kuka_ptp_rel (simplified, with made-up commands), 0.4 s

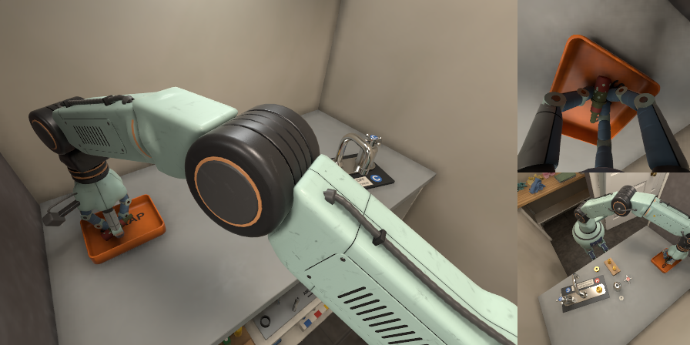R joints -24 47 50 -4 73 24, 586 261 19, 0 1 -100, 100 0 0, 13, tips 0 -22 147, 12 5 144, -7 5 146. Torso joints 166. Base. Camera 122 237 490, 60 -48 -64, -59 -80 5

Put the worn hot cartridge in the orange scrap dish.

PTP_REL {A1 -0.23, A2 0.19, A3 -0.01, A4 -0.74, A5 -0.07, A6 -0.04}
GRIP(11.7)
SET_thumb({thumb_x 0.0, thumb_y -14.6, thumb_z 6.6})
SET_index({index_x 1.7, index_y 5.6, index_z 1.4})
SET_middle({middle_x -4.8, middle_y 10.7, middle_z 4.5})
